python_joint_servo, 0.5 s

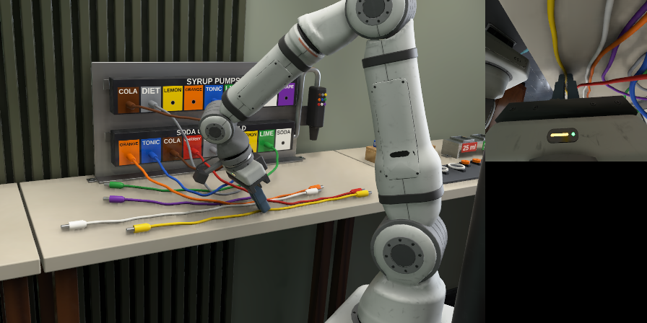R joints -7 9 125 -27 67 140, 393 -51 15, -24 -45 -86, 88 -47 0, 4. Torso joints 278. Base. Camera -145 845 421, 53 -80 -28, -82 -57 5
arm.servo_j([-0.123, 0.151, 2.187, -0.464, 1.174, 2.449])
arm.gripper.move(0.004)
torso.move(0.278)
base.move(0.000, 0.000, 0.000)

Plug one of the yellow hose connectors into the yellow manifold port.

arm.servo_j([-0.049, 0.099, 2.244, -0.496, 1.145, 2.399])
arm.gripper.move(0.006)
